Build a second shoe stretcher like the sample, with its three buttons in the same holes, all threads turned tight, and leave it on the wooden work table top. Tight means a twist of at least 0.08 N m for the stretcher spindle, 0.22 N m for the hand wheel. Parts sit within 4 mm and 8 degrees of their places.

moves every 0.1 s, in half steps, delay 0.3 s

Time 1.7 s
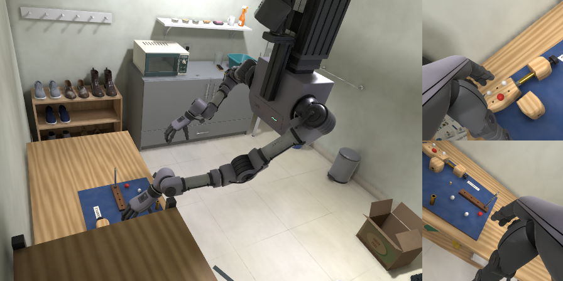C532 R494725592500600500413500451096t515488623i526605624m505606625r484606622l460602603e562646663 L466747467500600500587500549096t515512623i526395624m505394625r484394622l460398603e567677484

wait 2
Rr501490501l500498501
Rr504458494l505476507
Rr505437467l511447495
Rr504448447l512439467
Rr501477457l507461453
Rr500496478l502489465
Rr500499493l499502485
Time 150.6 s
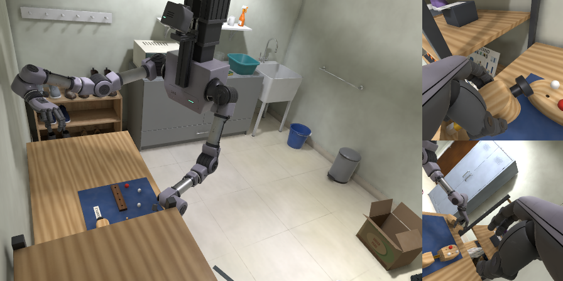C532 R369680510532587463583455467054t515512625i524581626m505581626r489540566l473538560e392659585 L483767444452588499501502600050t514484624i524419625m505420625r488458556l472461551e541722544

L538448521502516533500
L542450519502514533500
L545454516505514534500
L547456510507516532500
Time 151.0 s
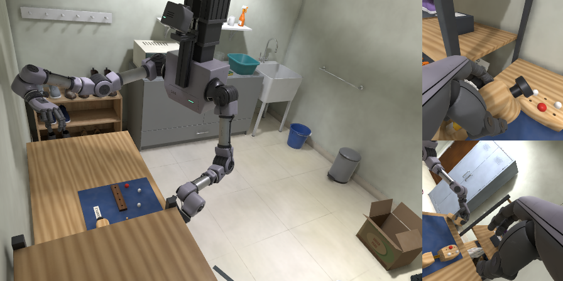C532 R369680510532587463583455467054t515512625i524581626m505581626r489540566l473538560e392659585 L490755450432573506512503599050t514484624i524419625m505420625r488457556l472460551e562720545

L546462505508516531500
L547468502510514530500
L547472500509514528500t506465490
L546474495509514528500
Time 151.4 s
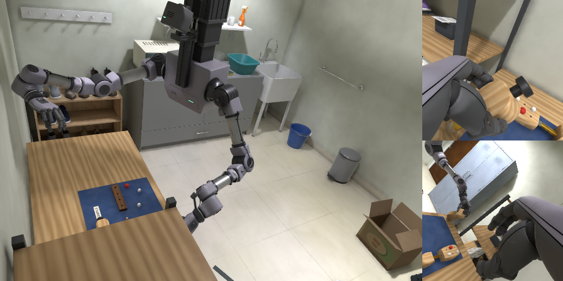C532 R369680510532587463583455467054t515512625i524581626m505581626r489540566l473538560e392659585 L499746454418555518523502597050t514485624i524419625m505420625r488457556l472460551e584709540

L547476492512514529500
L544474489513516530500
L539470486514516532500
L529460486513514530500
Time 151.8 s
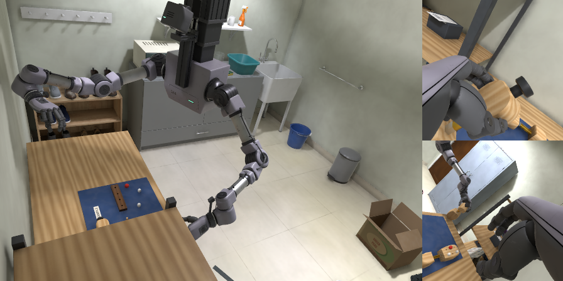C532 R369680510532587463583455467054t515512625i524581626m505581626r489540566l473538560e392659585 L509740454411535530532501595050t514485624i524419625m505420625r488457556l472460551e594697532

L519452488513514528500
L506448491514514525500
L491446494514514522500
L471450502510510517500
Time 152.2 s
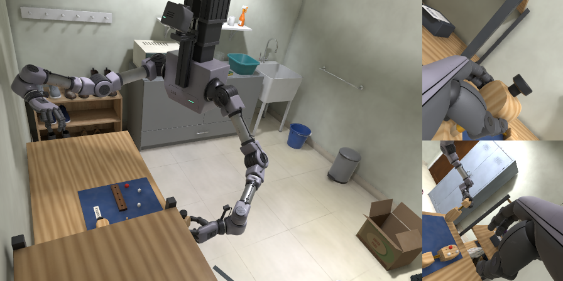C532 R369680510532587463583455467054t515512625i524581626m505581626r489540566l473538560e392659585 L516731452410511542543501591050t514485624i524419625m505420625r488457556l472460551e590695525

L456454511508508514500
L438466514506508508500
L425478514501508502500
L420484513500506500500
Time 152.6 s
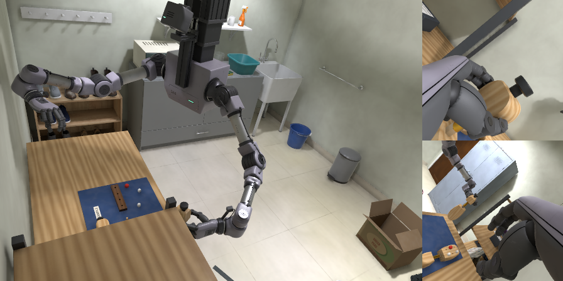C532 R369680510532587463583455467054t515512625i524581626m505581626r489540566l473538560e392659585 L511719453413495550550500587050t515485624i524419625m505420625r488457556l472460551e586696523

L416486515500506500500
L418486517500508500500
L421486514500508500500
L418486514500508500500
